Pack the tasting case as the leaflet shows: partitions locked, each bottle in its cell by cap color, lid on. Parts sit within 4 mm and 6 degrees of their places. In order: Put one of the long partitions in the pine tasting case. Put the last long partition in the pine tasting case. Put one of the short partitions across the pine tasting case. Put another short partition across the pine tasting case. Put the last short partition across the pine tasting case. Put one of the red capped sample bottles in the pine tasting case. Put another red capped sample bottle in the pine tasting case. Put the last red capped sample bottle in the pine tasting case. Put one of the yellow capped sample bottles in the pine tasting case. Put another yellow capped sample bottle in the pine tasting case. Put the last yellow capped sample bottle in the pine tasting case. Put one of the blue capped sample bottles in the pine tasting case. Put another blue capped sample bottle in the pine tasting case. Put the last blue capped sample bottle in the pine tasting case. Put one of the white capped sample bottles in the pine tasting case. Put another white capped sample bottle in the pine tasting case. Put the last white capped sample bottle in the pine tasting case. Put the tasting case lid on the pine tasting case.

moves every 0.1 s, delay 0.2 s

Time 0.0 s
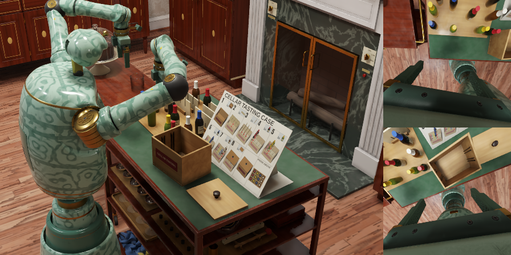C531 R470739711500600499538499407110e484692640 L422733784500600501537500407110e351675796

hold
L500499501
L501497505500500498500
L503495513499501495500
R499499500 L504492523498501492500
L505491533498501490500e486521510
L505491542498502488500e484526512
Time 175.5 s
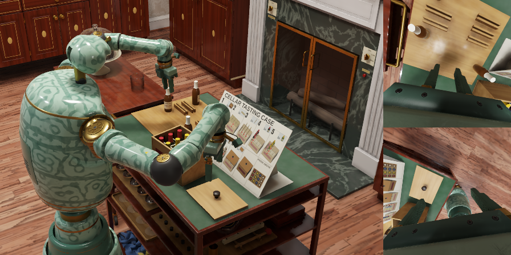C531 R518759615499600500467500406110e481714553 L471773801509599509562501422036e393712791

L496502552
L496504546
L497507537
L499512523
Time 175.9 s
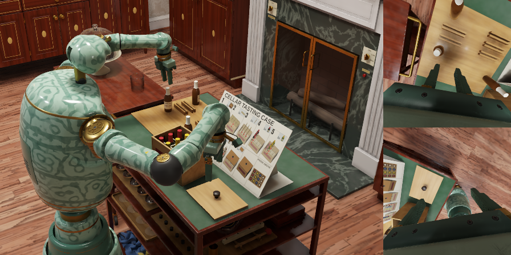C531 R518759615499600500467500406110e481714553 L469775823508599509562502422036e396716791

L500515510
L501512502
L501506500
L501503499
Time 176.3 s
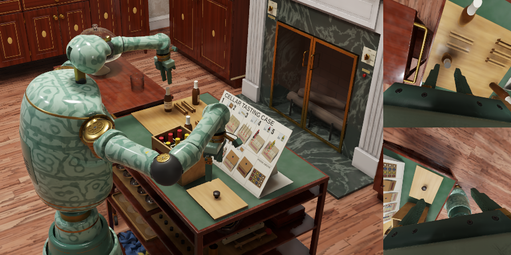C531 R518759615499600500467500406110e481714553 L468780829508599509562502422036e399719790

hold
L500500499
hold
hold
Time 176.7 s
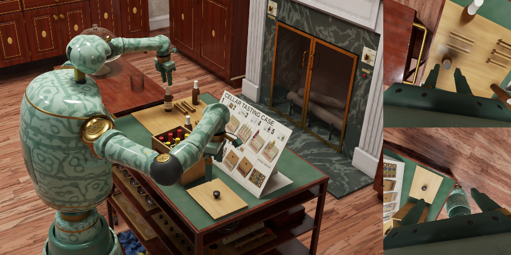C531 R518759615499600500467500406110e481714553 L468781829509599509562502422036e399720790

L500509500500499500500
L501518499
L501521499e505506499
L500518500
L499511500
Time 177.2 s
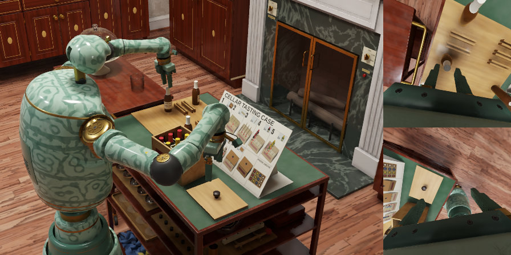C531 R518759615499600500467500406110e481714553 L469786829508599509563502422036e400722790

hold
L500500500
L500499500500500500464
hold
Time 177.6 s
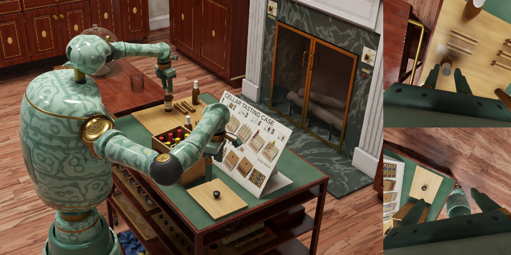C531 R518759615499600500467500406110e481714553 L469790829508599509562502422036e401723789

hold
hold
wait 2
L499488500
L499475500
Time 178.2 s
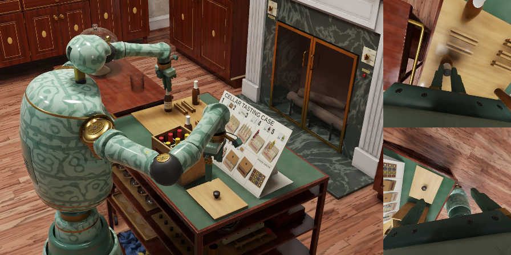C531 R518759615499600500467500406110e481714553 L469790829508599509562502422018e401723789

L500460499
L500449499
L500443498
L500443495
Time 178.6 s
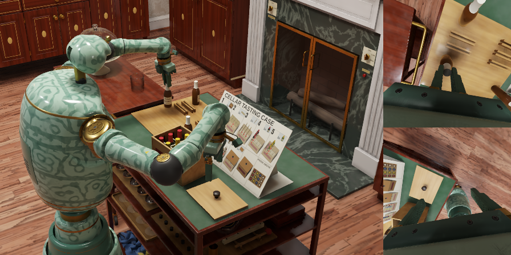C531 R518759615499600500467500406110e481714553 L469778829508599509563502422018e400717790

L503449483
L507458468500501500500e496475497
L510473455
L511487446
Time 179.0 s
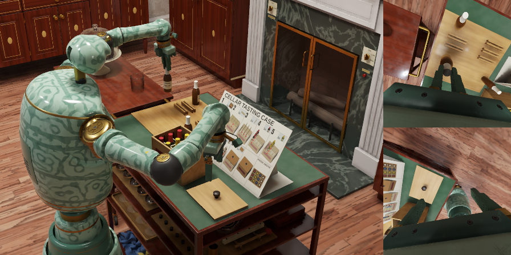C531 R518759615499600500467500406110e481714553 L470757824508599510563502422018e399707789

L511495443
L511496443
L511496442
L512497442
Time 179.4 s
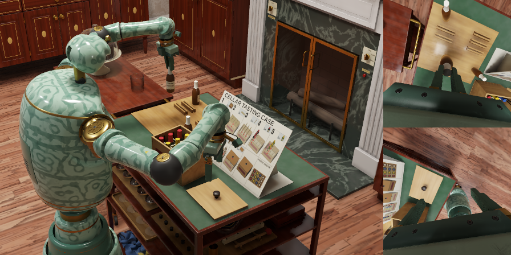C531 R518759615499600500467500406110e481714553 L475751802509599510562502422018e398702788

L512496442
L512497442
L511497442e520484484
L511496442
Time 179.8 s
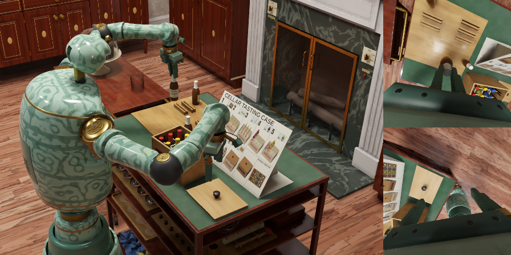C531 R518759615499600500467500406110e481714553 L480750779509599510562502422018e404698784

L511496443500500500500
L512496443
L512496444
L511496443
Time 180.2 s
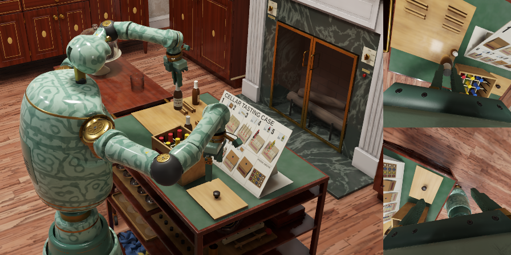C531 R518759615499600500467500406110e481714553 L485749755509599510563502422018e414691775

L511497443
L511497444
L511496444
L511496444
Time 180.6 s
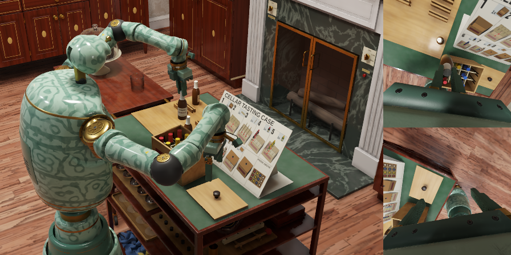C531 R518759615499600500467500406110e481714553 L490748731509599510563502422018e425687762

L511496444
L512496445
L511497449
L509500456
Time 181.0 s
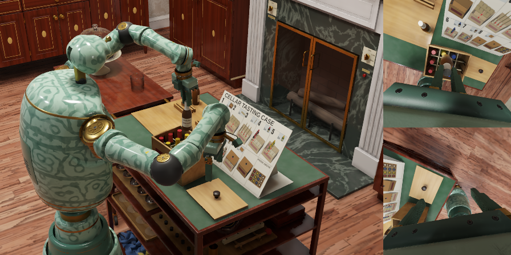C531 R518759615499600500467500406110e481714553 L496747707509599510563502422018e435685745

L505508471500500499500
L503514485
L501513496
L500509499
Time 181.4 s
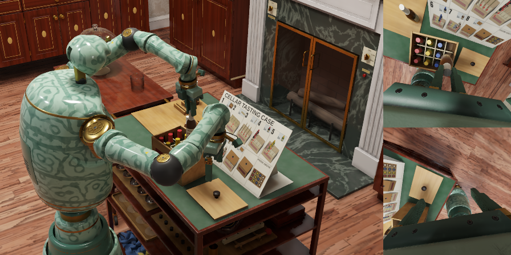C531 R518759615499600500467500406110e481714553 L499749691510599510562501422018e440687734

L499504500
L499501500
hold
hold
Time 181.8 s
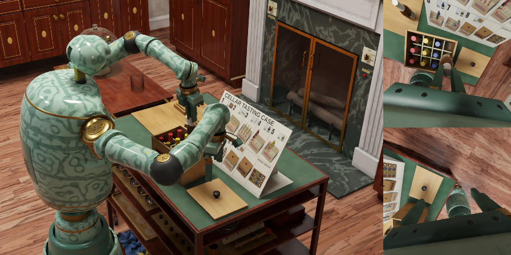C531 R518759615499600500467500406110e481714553 L499753690510599510562501422018e441689734

hold
L500504500
L501510500
L500513500
L499514500
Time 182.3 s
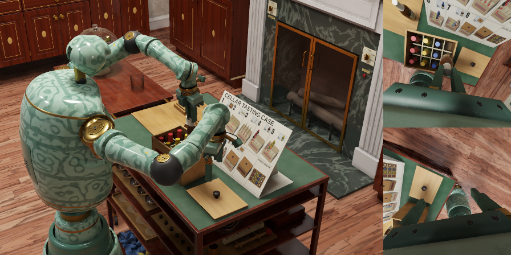C531 R518759615499600500467500406110e481714553 L500755690510599509562501422018e441690734

L499518500
L499522500
L499521500
L499517500
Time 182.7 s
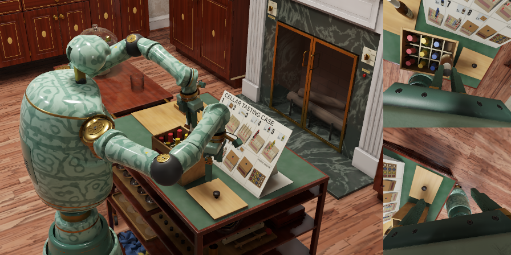C531 R518759615499600500467500406110e481714553 L500762690510599510562501422018e443694735

L499514500
L499514500
L499519500499500500500
L500525500
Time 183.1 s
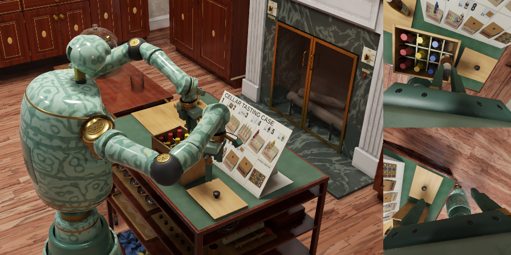C531 R518759615499600500467500406110e481714553 L500770690511599509562501422018e444698735

L499530500
L499531500
L499527500
L499521500
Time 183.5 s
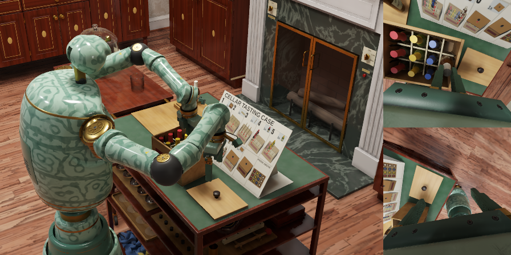C531 R518759615499600500467500406110e481714553 L499781690510599509562500422018e446705736

L499514500
L499508500
L499504500
hold
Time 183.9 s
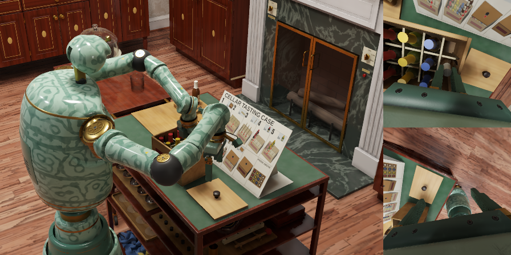C531 R518759615499600500467500406110e481714553 L500790690511599508562500422018e447709735

hold
hold
L500499500
hold
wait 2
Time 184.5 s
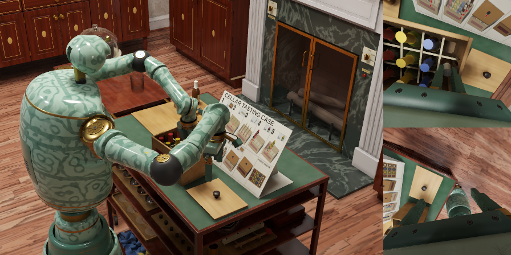C531 R518759615499600500467500406110e481714553 L500790690511599508562500422018e447710735

L499500500500500500510
L499500500500500500504
L499499500
L500492499
L500482499
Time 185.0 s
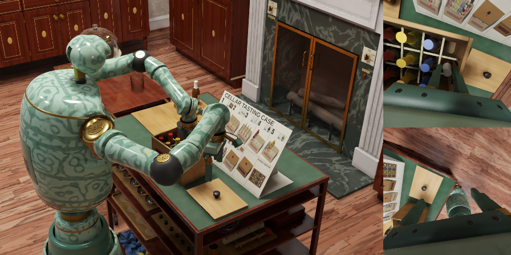C531 R518759615499600500467500406110e481714553 L499790691510599508562500422022e447709735

L499468500
L499456501500500499514
L498459514
L497470531
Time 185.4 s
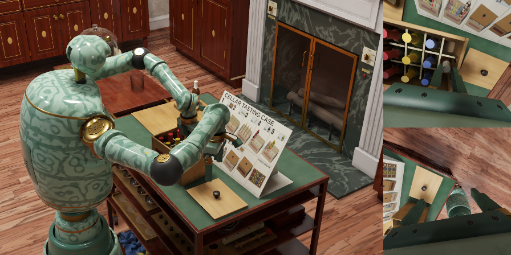C531 R518759615499600500467500406110e481714553 L499781690511599509562500422022e445702736

L497485546500500501500
L496497553
L496504555
L496505556
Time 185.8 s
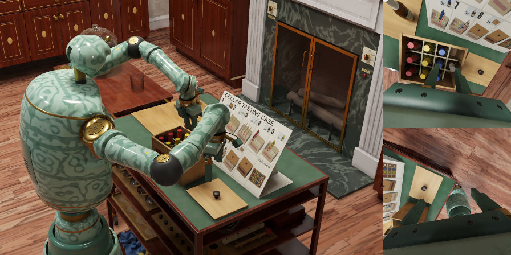C531 R518759615499600500467500406110e481714553 L499770704511599508562500422036e439698749

L496504556
L496504556
L496504555
L496504554501500501500
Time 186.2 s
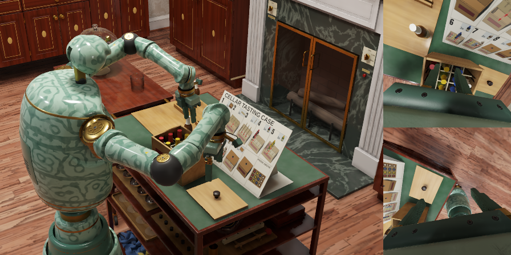C531 R518759615499600500467500406110e481714553 L497772728511599508562500422036e431701764

L496505550
L497507544
L498511531
L499515517
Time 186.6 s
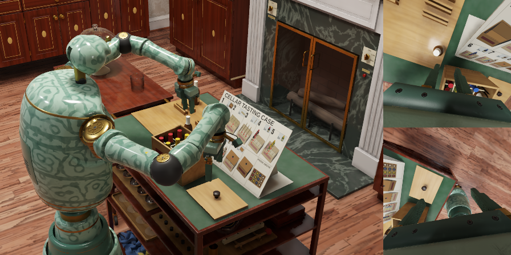C531 R518759615499600500467500406110e481714553 L495774750510599509562501421036e423705773

L499514506
L499510502
L500505501
L500503500
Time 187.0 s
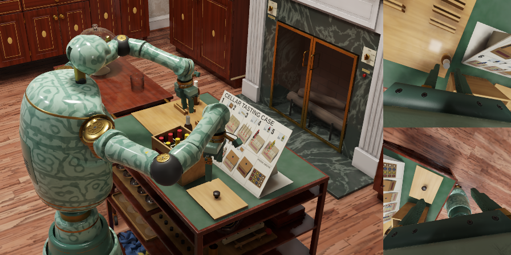C531 R518759615499600500467500406110e481714553 L495780757509599509562501421036e422709775

hold
hold
hold
L499508498500499499500e501499499
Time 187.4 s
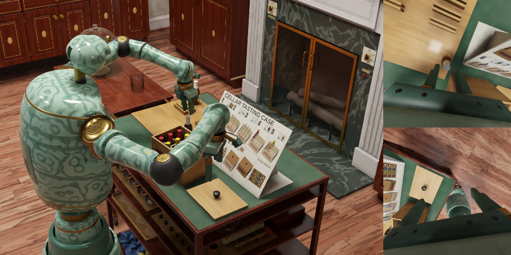C531 R518759615499600500467500406110e481714553 L495781757509599509562502422036e423710775

L498517498e501505500
L498521499
L499519499
L500512499
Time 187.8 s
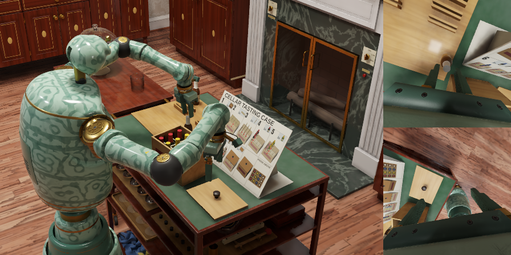C531 R518759615499600500467500406110e481714553 L494787756510599509563501422036e423712775

hold
hold
L499499500500500500464
hold
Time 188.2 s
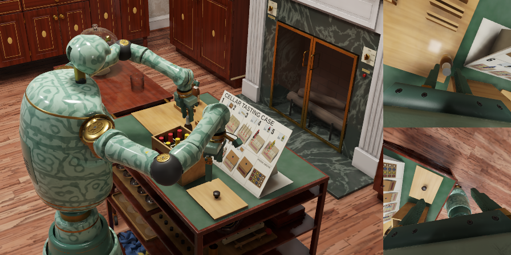C531 R518759615499600500467500406110e481714553 L495790756510599509562501422036e424714775

hold
hold
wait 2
L500489500
L499477500
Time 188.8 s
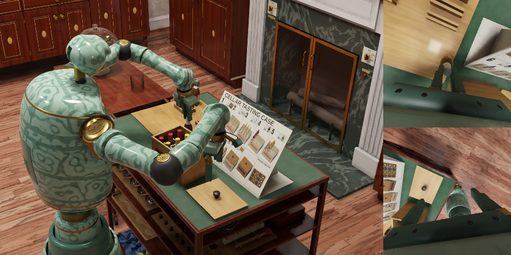C531 R518759615499600500467500406110e481714553 L494790756510599509563501422018e424714775

L499461500
L499452499
L500446499
L500445497500501500500
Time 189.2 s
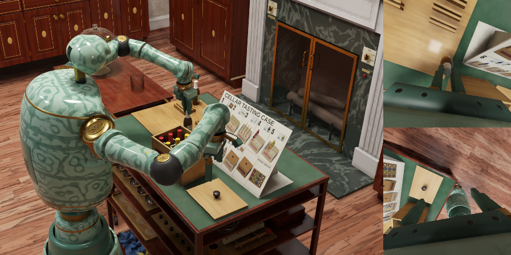C531 R518759615499600500467500406110e481714553 L494776756510599509563501422018e422706775

L499448487
L497454474
L497468460
L496482450
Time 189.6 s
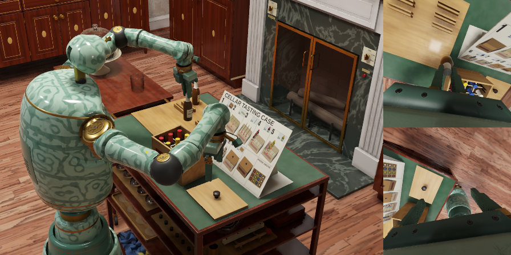C531 R518759615499600500467500406110e481714553 L494756751510599509562501422018e421695772

L496491445
L496493445
L495494445
L495494445
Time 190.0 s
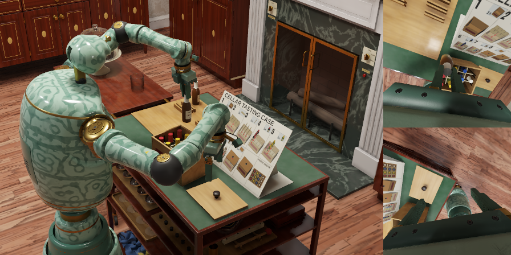C531 R518759615499600500467500406110e481714553 L493750729510599510562501422018e426688762

L495495445
L496494445
L496494446
L496495448
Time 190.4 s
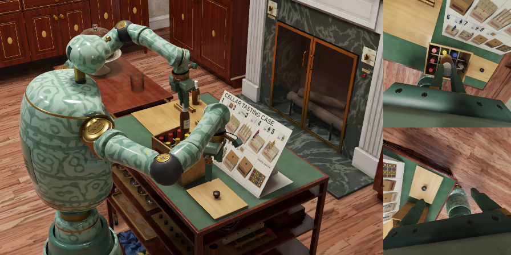C531 R518759615499600500467500406110e481714553 L491749706510599509562501422018e432683749

L496497452
L496501460
L497507475
L499512488
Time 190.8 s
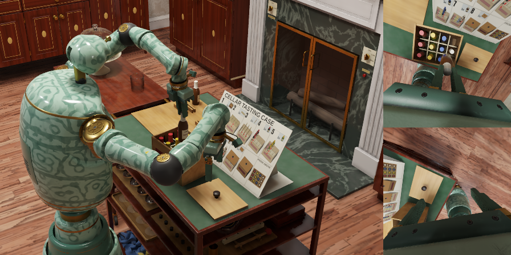C531 R518759615499600500467500406110e481714553 L490748686510599509562501422018e436681734

L500512496
L499508499
L499504500
hold
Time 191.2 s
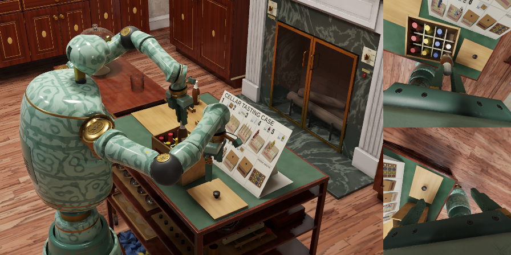C531 R518759615499600500467500406110e481714553 L490753682510599509562501422018e438684732

hold
hold
L499504500
L499509500
L499512500
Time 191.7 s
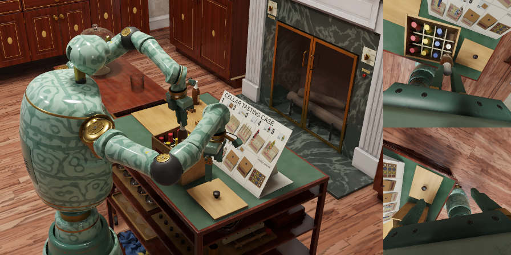C531 R518759615499600500467500406110e481714553 L490754683511599509562500422018e439684732

L499512500
L499514500
L499517500
L499520500
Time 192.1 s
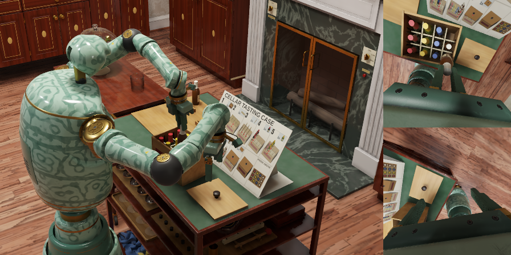C531 R518759615499600500467500406110e481714553 L490760682511599509562500422018e440687733

L499520500
L499517500
L499513500
L500512500e502503497
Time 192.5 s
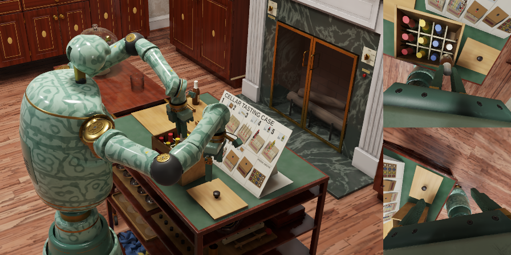C531 R518759615499600500467500406110e481714553 L490768682511599509562500422018e442691733

L499514500e502504498
L499520500
L499526500
L500529500
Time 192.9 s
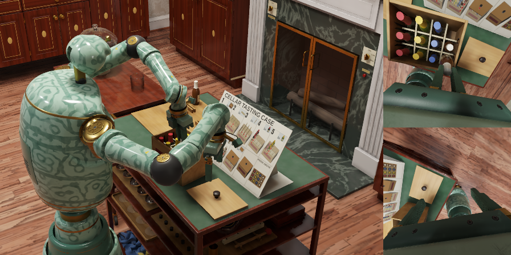C531 R518759615499600500467500406110e481714553 L490775682511599509562500421018e443694732

L499529500
L499523500
L499516500
L499511500
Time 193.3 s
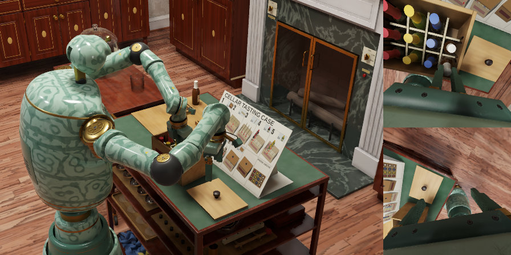C531 R518759615499600500467500406110e481714553 L490787682511599509562500421018e446701731

L499508500
L499504500
hold
hold
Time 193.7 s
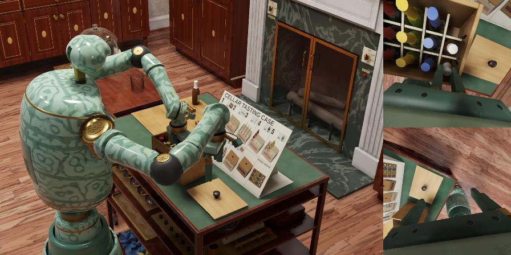C531 R518759615499600500467500406110e481714553 L490790682511599509562500421018e447703731

L500499500
hold
hold
hold
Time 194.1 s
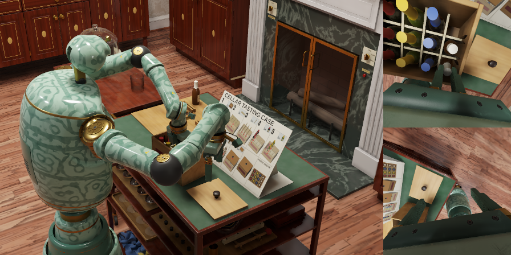C531 R518759615499600500467500406110e481714553 L490790682510599509562500421018e447703731

L500500500500500499510
L500500500500500500504
hold
L500500499500500500500
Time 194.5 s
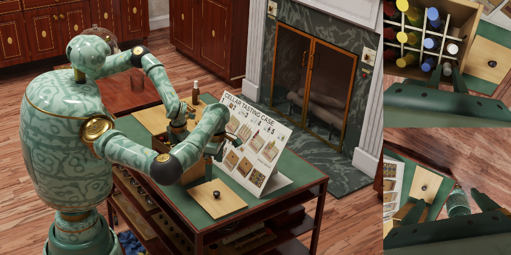C531 R518759615499600500467500406110e481714553 L490790683511599509562500421022e447703731

L499499500
L499493500
L499484500
L499473500
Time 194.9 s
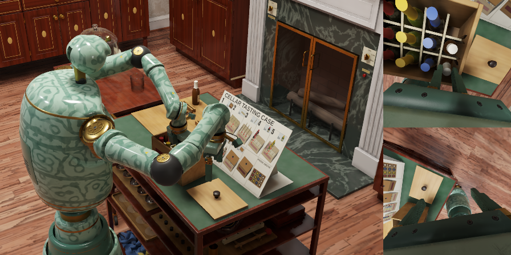C531 R518759615499600500467500406110e481714553 L490790682511599509562500421022e446702731

L499465500
L499467499
L499475500
L500485500
